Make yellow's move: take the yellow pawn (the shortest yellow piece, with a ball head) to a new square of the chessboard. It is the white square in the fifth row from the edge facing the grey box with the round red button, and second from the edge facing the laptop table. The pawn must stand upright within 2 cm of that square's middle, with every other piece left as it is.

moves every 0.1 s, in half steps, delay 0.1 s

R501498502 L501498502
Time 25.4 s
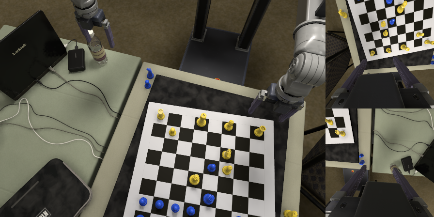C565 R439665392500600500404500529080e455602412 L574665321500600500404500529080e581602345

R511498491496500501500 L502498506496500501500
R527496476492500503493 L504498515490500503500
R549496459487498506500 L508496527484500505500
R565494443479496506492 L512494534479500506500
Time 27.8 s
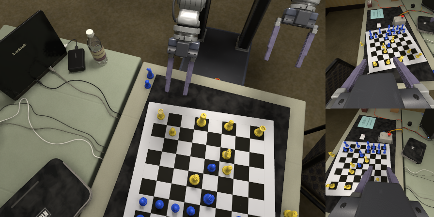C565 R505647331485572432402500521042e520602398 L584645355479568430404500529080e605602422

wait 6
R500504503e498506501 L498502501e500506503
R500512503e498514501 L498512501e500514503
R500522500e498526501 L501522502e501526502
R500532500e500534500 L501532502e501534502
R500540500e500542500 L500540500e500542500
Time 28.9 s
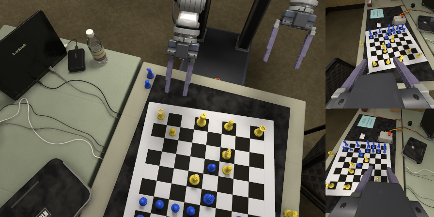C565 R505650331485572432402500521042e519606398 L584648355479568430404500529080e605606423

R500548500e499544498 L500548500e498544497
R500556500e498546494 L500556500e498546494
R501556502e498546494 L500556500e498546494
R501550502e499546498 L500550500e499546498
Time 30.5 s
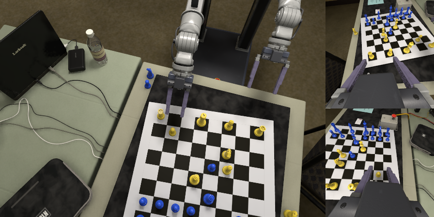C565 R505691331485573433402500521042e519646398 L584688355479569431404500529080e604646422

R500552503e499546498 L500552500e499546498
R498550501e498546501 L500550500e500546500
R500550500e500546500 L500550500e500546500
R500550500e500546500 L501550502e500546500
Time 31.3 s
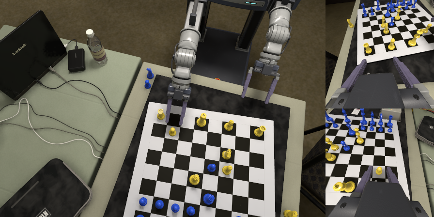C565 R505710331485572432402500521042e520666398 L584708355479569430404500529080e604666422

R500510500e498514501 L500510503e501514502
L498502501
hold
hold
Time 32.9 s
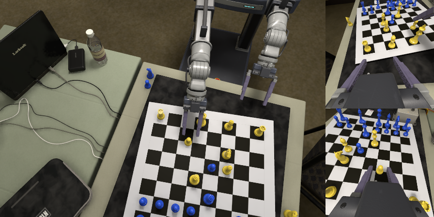C565 R521713321491571431401500512042e529668389 L584710355479568430404500529080e605668423

R494526482520500497500
R493534478526500497500
R496532482526500497500
R497524490520500497500
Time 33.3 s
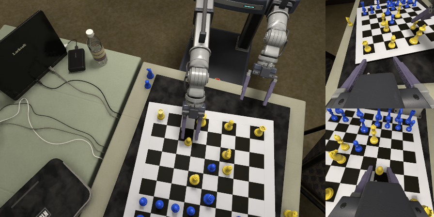C565 R520718318493580441401500512042e527668378 L584710355479568430404500529080e605668423

R499514496513500497500
R499506498507500499500
hold
hold
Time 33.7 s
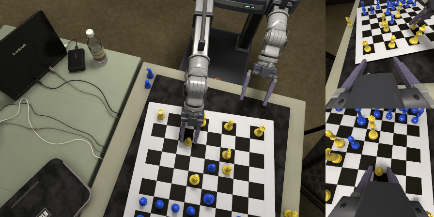C565 R519721316494585448401500512042e527668374 L584710355479568430404500529080e605668423

R501498502500500500460
hold
hold
hold
hold
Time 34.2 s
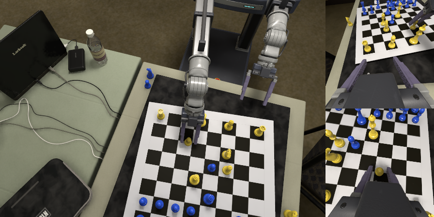C565 R519721316494585448401500512034e527668374 L584710355479568430404500529080e605668423

hold
hold
hold
R500496500
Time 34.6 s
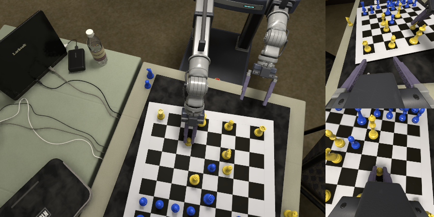C565 R519721316494585448401500512017e527668374 L584710355479568430404500529080e605668423

R499488498493500501500
R496478495484500502500
R490466490477500503500
R484464487474500503500
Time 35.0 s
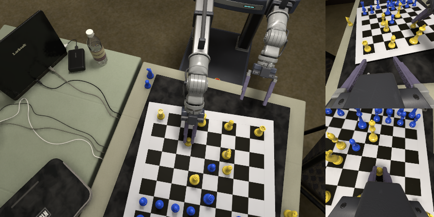C565 R518718315492580440401500512017e527668378 L584710355479568430404500529080e605668423

R488474492483500501500
hold
R499496498498500501500 L500498500
R500498500
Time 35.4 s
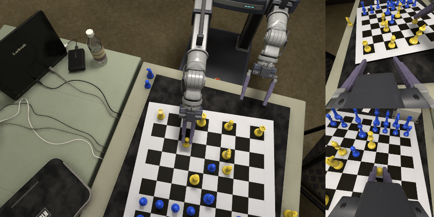C565 R517715314492575434401500512017e526668380 L584710355479568430404500529080e605668423

hold
hold
hold
R487498487500502500500
R472498474500504500500
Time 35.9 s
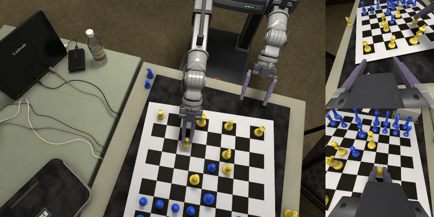C565 R516715313491575434401500513017e525668379 L584710355479568430404500529080e605668423

R455498462500506500500
R447498455500506500500
R439502449503508500500
R439508449507508499500
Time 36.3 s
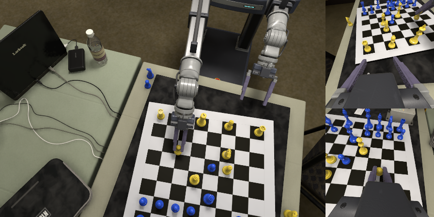C565 R506715304489575435401500517017e518668369 L584710355479568430404500529080e605668423

R453516463513506497500
R474522483519504495500
R492522496519502495500
R498516501516500498500
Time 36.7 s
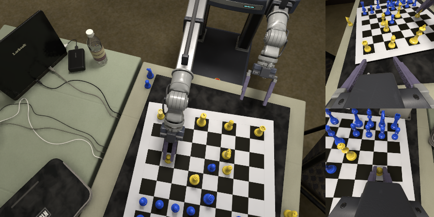C565 R499719299489582445402500520017e511668358 L584710355479568430404500529080e605668423

R501510502512500498500
R501504502507500499500
R501500502
R501498502502500499500
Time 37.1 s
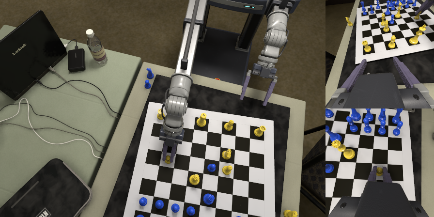C565 R499721299489585449402500520017e511668355 L584710355479568430404500529080e605668423

hold
hold
R501498502502500499525
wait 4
R500498500
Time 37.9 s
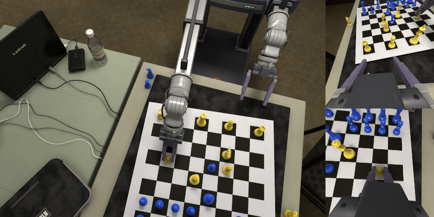C565 R499721299490585449402500520031e511668355 L584710355479568430404500529080e605668423

hold
hold
hold
hold
R500492503 L500494500
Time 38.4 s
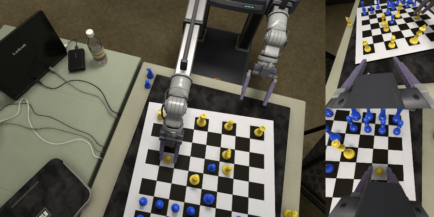C565 R499721299490586449402500520042e511668355 L584710355479568430404500529080e605668423

R500482503e501486502 L500484500e500486500
R500468500e500472500 L501468502e500472500
R500454500e501460502 L500454503e500460503
R501442502e502454506 L500444503e501454504
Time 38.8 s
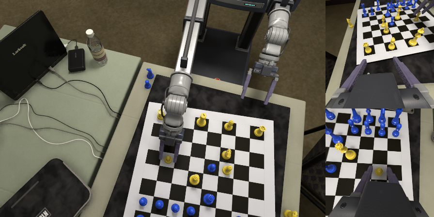C565 R499716299490586449402500520042e511662355 L584705355479568430404500529080e605662423

R501436502e503454510 L500438500e502454506
R501438502e502454506 L500440500e501454504
R500442500e501454504 L500444500e501454502
R500442500e500454500 L501446502e501454502
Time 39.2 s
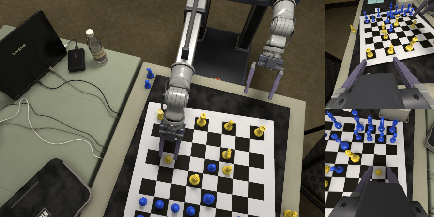C565 R499705299489585448402500520042e511652356 L584694355479567429404500529080e605652423

R500444500e500454500 L501446502e500454500
R498444501e501454502 L500446503e501454502
R498444501e500454500 L498446501e500454500
R500452503e500454497 L500454500e499454496
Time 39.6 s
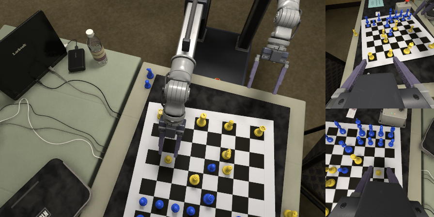C565 R499696299489585448402500520042e511642356 L584684355479567429404500529080e605642423

R501464502e499464493 L500468500e498464494
hold
hold
hold
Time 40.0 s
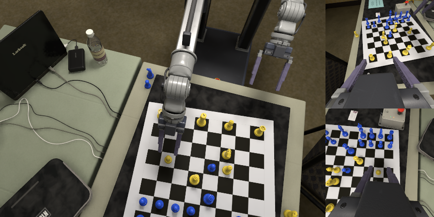C565 R499691299490586449402500520042e511638355 L584680355479568430404500529080e604638422

hold
hold
hold
hold
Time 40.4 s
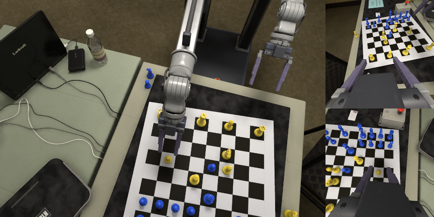C565 R499691299490586449402500520042e511638355 L584681355479568430404500529080e604638422

hold
hold
hold
hold
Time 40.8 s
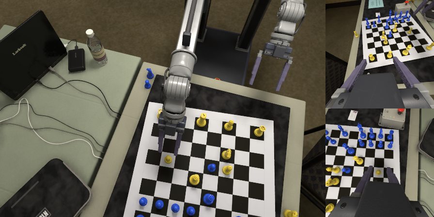C565 R499691299490586449402500520042e511638355 L584680355479568430404500529080e604638422

done
